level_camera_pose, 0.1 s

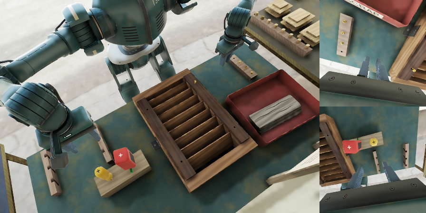R -241 465 161, 0 100 1, -86 0 -51, 56. L 232 626 566, -1 100 0, -81 0 -59, 20. Base. Camera 743, -7 87 49, 100 8 0
R440616290500600501414500449056 L558656391499600500419500441020 B500500500

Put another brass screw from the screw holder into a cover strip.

L569660398500600500419500441020
